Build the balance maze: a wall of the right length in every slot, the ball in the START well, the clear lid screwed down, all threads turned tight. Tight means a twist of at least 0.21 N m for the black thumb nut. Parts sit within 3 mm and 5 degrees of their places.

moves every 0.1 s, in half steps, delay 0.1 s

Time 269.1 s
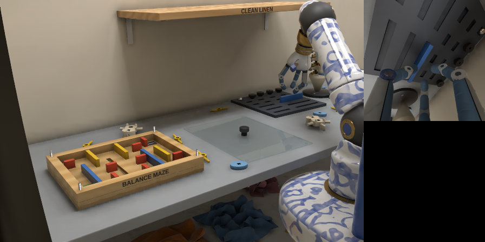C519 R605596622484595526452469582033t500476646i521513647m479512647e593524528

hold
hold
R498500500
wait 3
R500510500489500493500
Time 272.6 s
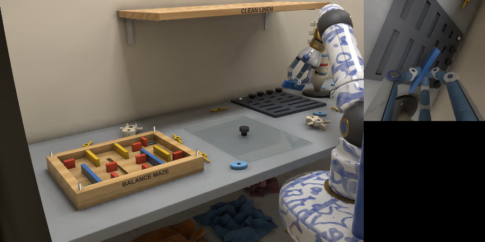C519 R607589618453587518459461583004t500485646i506505644m495505645e608526531

R448478415506510499500i490488492m513484488
R429488403494516487500
R418494397488522481500
R416496397484526482500
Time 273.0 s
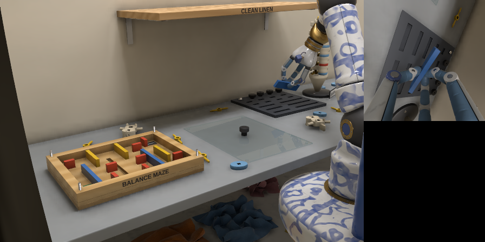C519 R592586598460589523467463587004t500484646i506505644m495505645e598509507

R412498399482528484500
R408500402482528486500
R409500404483530488500t500518490i491489492m512484488
R409500406483530490500
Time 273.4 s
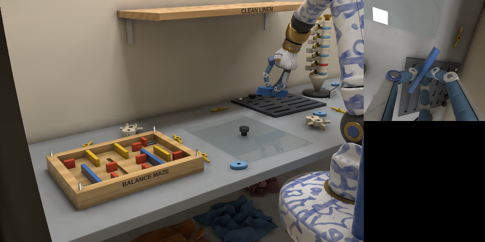C519 R571587574475595519487477596004t500484646i506505644m494505645e597501487

R407498408483530492500
R403498408483530492500i492489493
R403498408485530494500
R403500410485532496500
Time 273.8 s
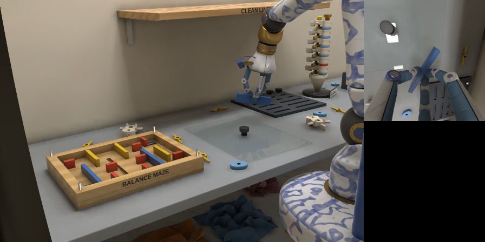C519 R550587553484598514509487599004t500484646i506505644m494505645e598499478

R404500412486532498500
R402500412486532498500i493489494m511483489
R404498412488532499500
R402498414488532501500
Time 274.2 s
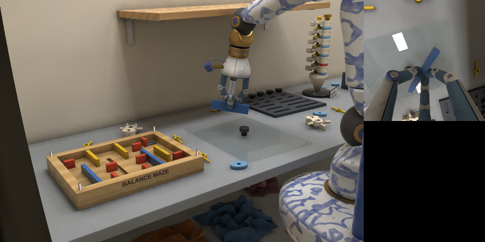C519 R531586536489599509530495595004t500484646i507505644m494504645e594500477

R402498414486530502500
R400500415486530502500t500517491i485491489m517489487
R400500417486532502500
R400500417486532502500e438518489
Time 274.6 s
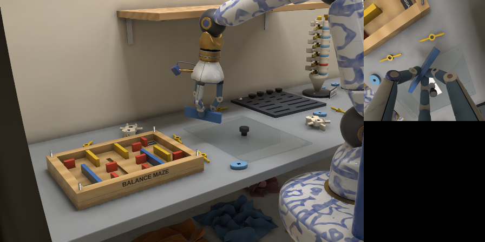C519 R509586517490599502552503586004t500485646i506505644m495505645e583502476

R400500417485532506500e438520485
R400500417485530508500
R402500418485530508500
R400504419485528510500
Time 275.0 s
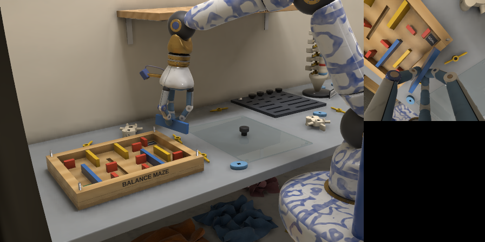C519 R484587496486599494572515568004t500485646i506505644m495505645e569507473

R405508422485526512500
R411512427485522514500
R425518438487516513500
R436522449489512513500
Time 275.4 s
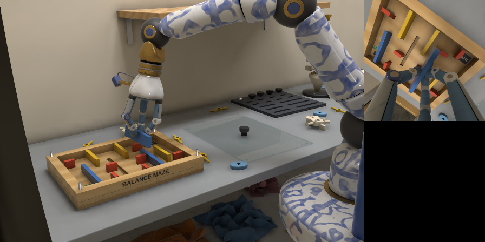C519 R467589482478597488579525556004t500485646i506505644m495505645e559513470

R449520461491508513500
R463516472495504511500
R480508486
hold
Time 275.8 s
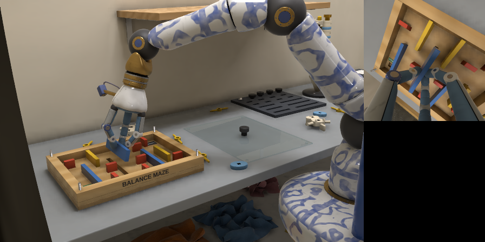C519 R459593475472595485579532552004t500485646i506505644m495505645e555516468

hold
hold
Rm516487486
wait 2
R502498502
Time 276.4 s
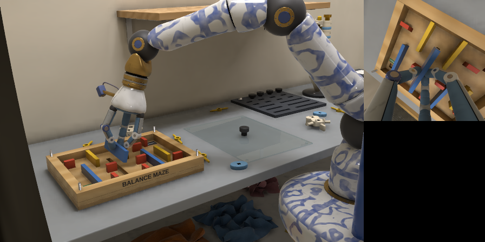C519 R459593475471595485579532552004t500485646i506505644m495505645e555516469

hold
R500500502
hold
hold
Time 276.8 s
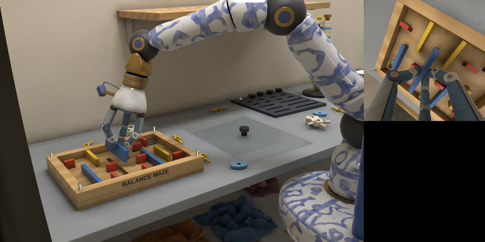C519 R459593475471595485579532552004t500485646i506505644m495505645e555516469

R500514500500502502500
R498530500502504502500
R498530500
R500524502
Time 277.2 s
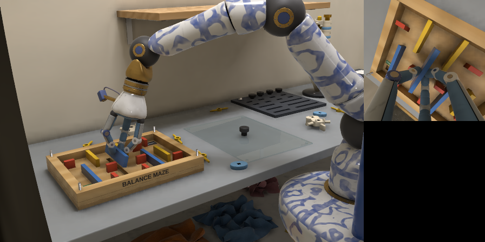C519 R458598475470594486580532551004t500485646i506505644m495505645e554517468

R502518502
R500512500
R504506502
R508502501
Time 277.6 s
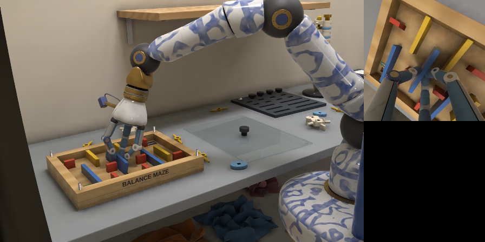C519 R459601476470594486580533551004t500485646i506505644m495505645e554517468

R508502499m517488487
R504502496502500498500
R500502496507500487500
R494504497511500475500
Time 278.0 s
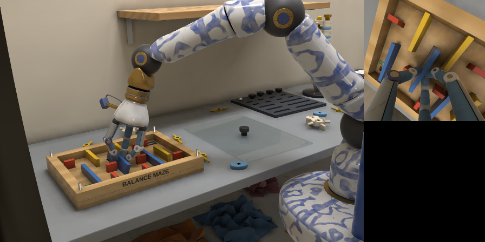C519 R459601475473596488581529552004t500484646i506505644m495505645e553518467

R487508495515500468500
R487508495516500466500
R492506497512500479500
R498504500
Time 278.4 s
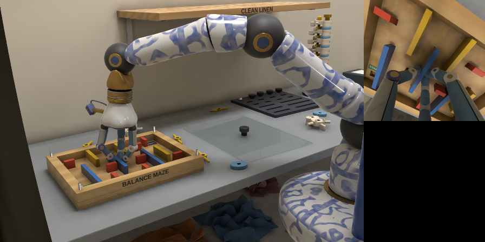C519 R458602475494600498584506553004t500485646i506505644m495505645e541529464

hold
hold
R500502500500500498500t500513494i489492493m513491491
Rt500504498i496497498m505497497
Rt500499500i501500500m499500500
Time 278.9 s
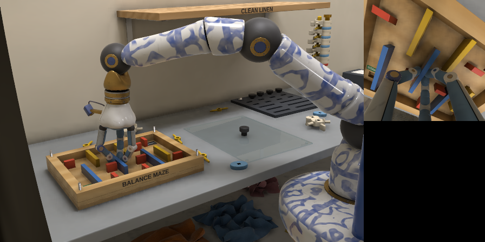C519 R458602475495600498584505554004t500485646i506505644m495505645e541530464

R500502500t500499500i501501500m499501500
Rt500499500i502501500m499501500
R500500500t500498500i502501500m498501500
R500498500t500497500i503501500m497501500
R500494500t500497500
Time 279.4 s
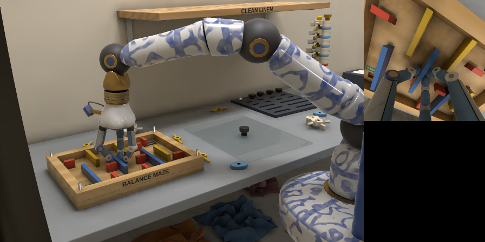C519 R458602475495600498584505553011t500481647i509507644m492507645e541530464

R500478500t500499499i503502500m495502500
R502464502t500501500i505502502m494502501
R513458509502500498500i505502502m494502501
R524458515502500496500i505501502m495501501
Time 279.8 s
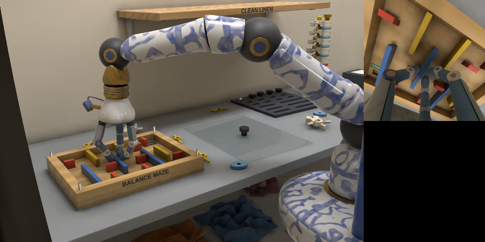C519 R458597475495600498584505553017t500480646i512509645m487509646e542529465

R535468522501500492500
R539480526503500490500
R526492517
R511496507
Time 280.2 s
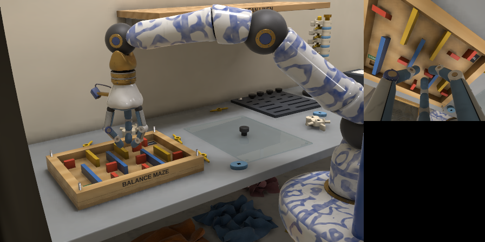C519 R465591480500600500585500553022t500481647i516509646m484509646e546525466

R502500502
hold
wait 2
Rt500497501i504502501m497502501
Rt500482505i516510505m484509505
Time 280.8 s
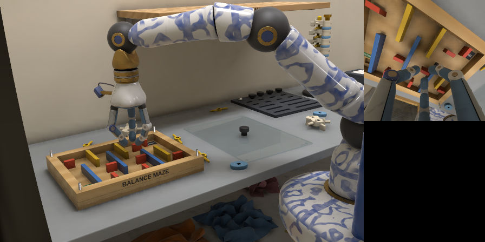C519 R466591480501600500585499553025t500479647i518510647m482510647e546525466

Rt500459505i536521505m465520505
Rt500448501i547527501m453527501
Rt500456496i541523496m459524496
Rt500474494
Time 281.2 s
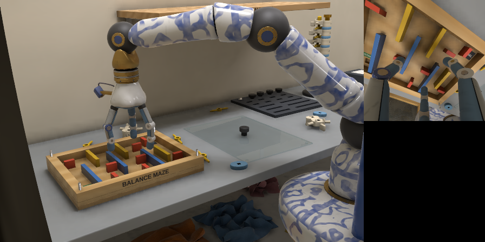C519 R466591480501600500585499553123t500430651i560535651m440535651e546525466

Rt500487496
Rm496502498
hold
hold
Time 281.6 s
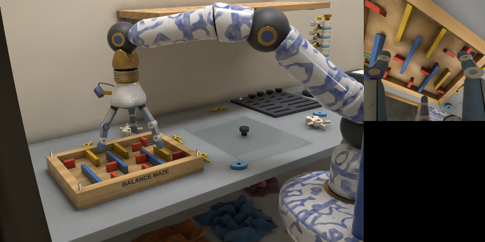C519 R466591480501600500585499553142t500417647i571540647m429541647e546525466

R516500518502490502500t500510500i496498499m505497499
R533500539502480502500t500513500i491495500m510495500
R549496557504472504500t500512500i491495500m510495500
R558498570506466503500t500509500i491495500m510495500
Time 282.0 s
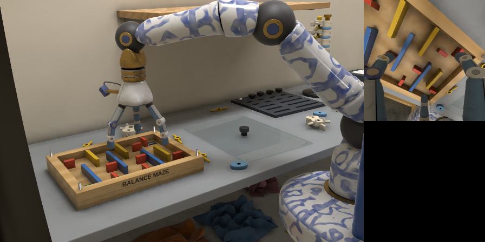C519 R472591488499600502577499564128t500429647i563536647m438536647e552519468

R572496582508458503500t500506500i491495500m509494500
R579496592510454503500t500505500i491495500m509494500
R581498596512452503500t500505500i491495500m509494500
R581498596514452502500t500506500i491495500m510495500
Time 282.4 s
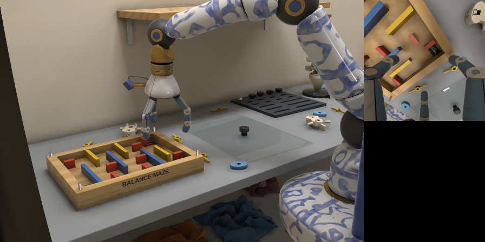C519 R489591507494600508551496586107t500436647i553530647m448530647e566509473

R581498596516452502500t500507500i491495500m510495500
R581498596518452502500t500508500i491495500m510495500
R579498598520454500500t500508500i490494499m510494497
R579496598522454500500t500508499i490494495m510494493
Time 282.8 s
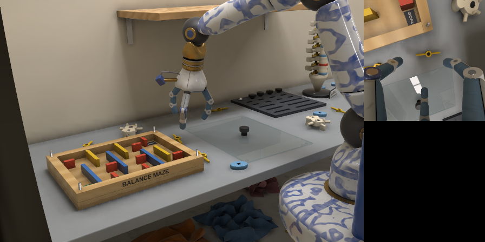C519 R507590529488598518517484597084t500445647i542524647m460524646e580503477

R579496598522454498500t500508499i490494491m510494489
R577496598524454497500t500508500i490494488m511494489
R573498598526454497500t500511495i490494490m510494492
R571500597526456495500t500512491i490494494m509494496
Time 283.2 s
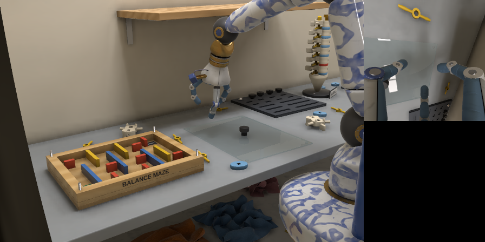C519 R526590554480593530478466591053t500458644i528516634m474515634e589501479

R564500589523460493500t500512488i491495497m508495498
R555502580521464494500t500512490i494497499
R546504565519470494500t500509494i495497499
R536504552517476494500t500507498m502499500
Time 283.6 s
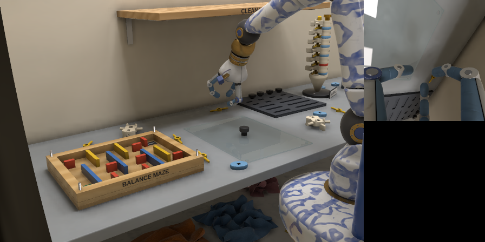C519 R537590570475589538454455576033t500472633i520511633m481511632e592501483

R519500530510486497500t500505500
Rt500505500
R500500500502500500500t500505500
Rt500504499i498499499m502499499
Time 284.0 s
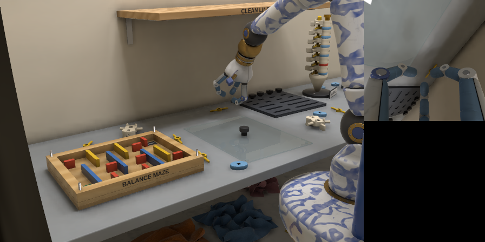C519 R538590573474588539451453573028t500477633i519511632m482511633e592501484

Rt500505498i495497497m506497497
Rt500500499i499500500m501499500
Rt500500501i501501501m499501501
hold
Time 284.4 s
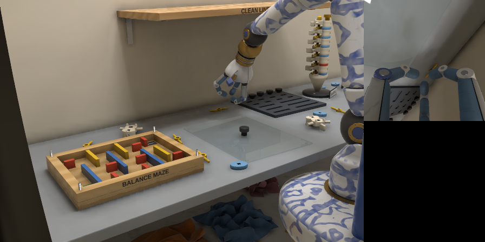C519 R539591573474588540451453573023t500479632i517510631m484509632e592501484

R500498498
hold
hold
hold
B500497500
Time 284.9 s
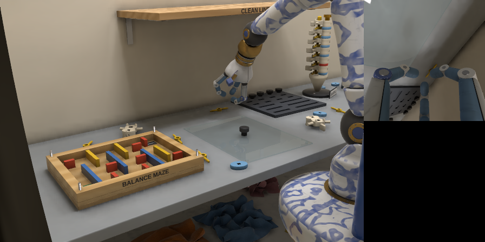C519 R538590572474588540451453573025t500479633i518511632m482511633e592501484

B500488500
B500477500
R502500502 B500466500
B500457499
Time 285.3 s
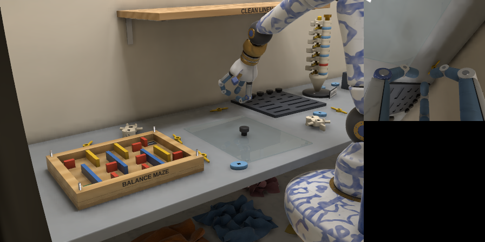C519 R546590577475588540451453573025t500479633i518511632m482511633e600501489

B500451499
B500449500
B500449500
B500452499
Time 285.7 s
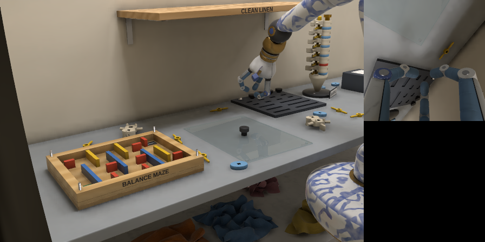C519 R565590589475588540451453573025t500479633i518511632m482511633e619501501

B500459499
B500468500
B500479500
B500491500
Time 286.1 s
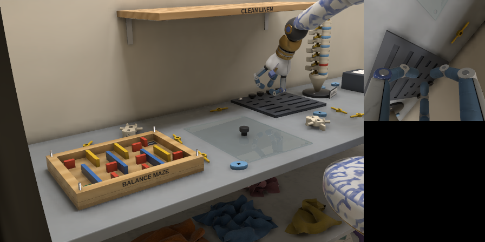C519 R577590597474588540451453573025t500479633i518511632m482511633e631501508

hold
hold
hold
R492502503505498489500
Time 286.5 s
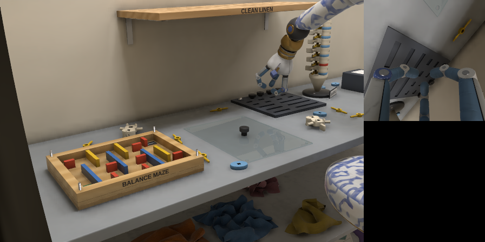C519 R578590597475588540451453573025t500479633i518511632m482511633e631501509

R483506508511498477500
R473508513516500466500
R468510518518502460500
R460510523515508458500
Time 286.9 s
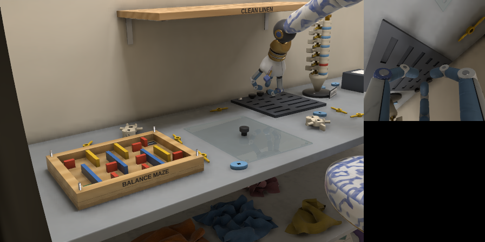C519 R573592600495587548440458568025t500479633i518511632m482511633e621504510

R457512529511518458500
R454512539508534465500
R451510548505544475500
R454508556495546489500
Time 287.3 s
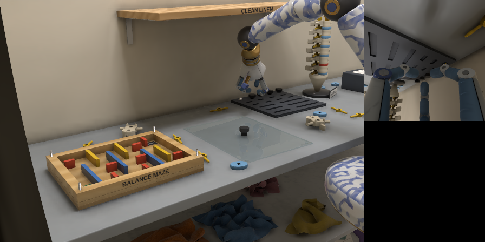C519 R564594609528582550447470579025t500479633i518511632m482511633e597519518

R461506561484544500500
R474510559471522511500
R486514554464498522500
R499514546465482530500
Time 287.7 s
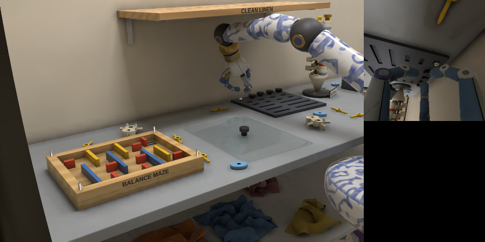C519 R558596620530591528464484592025t500479633i518511632m482511633e591539540

R502516538470474534500
R503514530475474531500
R503512526481478528500
R502510520487482524500
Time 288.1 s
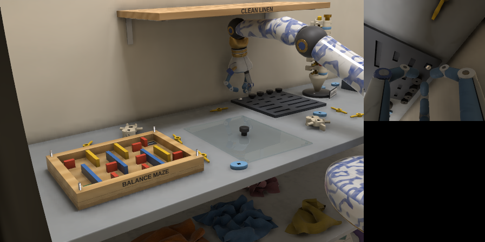C519 R557600627503599511449492586025t500479633i518511632m482511633e599544551

R504506516490486519500
R501502510493492513500
hold
hold
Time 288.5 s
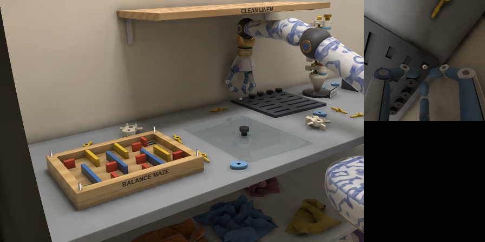C519 R557600628496600507445492583025t500479633i518511632m482511633e603545555

R500500500
R500502500
R498514500
R494530501498500500500t500502500i499499500m501499500
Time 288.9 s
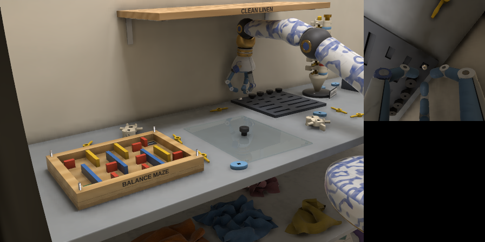C519 R557602628496600507445491583025t500479633i518511632m482511633e603545555

R494538501t500505500i496498500m504497500
R496536500t500505500
R498522500500500498500t500505500i496498500m504497500
Rt500504500i496497500m505497500
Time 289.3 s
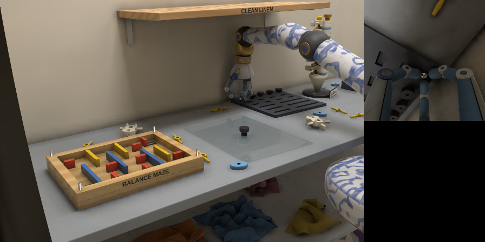C519 R556609628496600506445493583016t500485632i515509632m486508633e602548556

Rt500503500i496497500
Rt500498500i496497500m505498500
Ri496498500m501500499
Rt500501499i499499499m502499498
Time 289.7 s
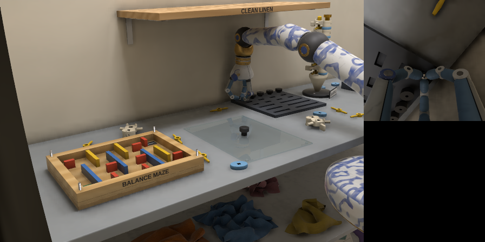C519 R556609629496600506445493583011t500485632i511506633m489506633e602548556

Rt500504498i496498496m505497496
Rt500504499
hold
R500494500t500504499i495498497m506497497
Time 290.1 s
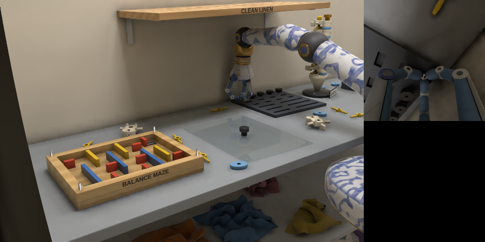C519 R556609628497600506445493583010t500486632i511506632m489506632e602548556

R500488500t500504498i494497497m507496496
R500482500500498502500t500505497i493497496m507496495
R500478500i493496495m508495494
R500470500502500502500t500506496i492496494m509495493
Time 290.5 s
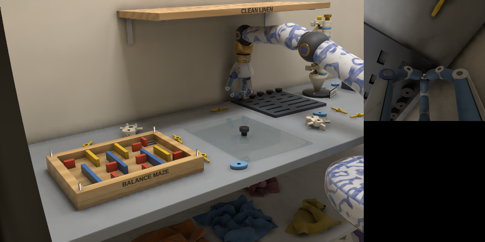C519 R556605629496600506445492583010t500486632i511506632m489506633e602547556

R500464496506502499500
R497468488509506493500
R491478477512510483500
R486488463515514472500
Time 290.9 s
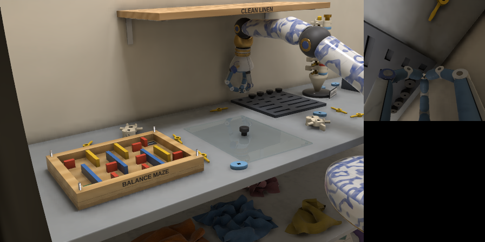C519 R555599626502599513448490585010t500486632i511506632m489506633e600542551

R480490446518520466500
R473488419520528464500
R466484393522534463500
R464486379521532469500
